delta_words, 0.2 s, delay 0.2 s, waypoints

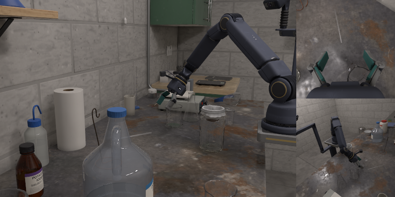R 66 337 1303, -58 79 -21, -34 0 94, 96. Camera 453, 0 22 97, 100 0 0

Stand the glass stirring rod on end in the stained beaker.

R left 52 down 41 near 41 ccw 8 close 44
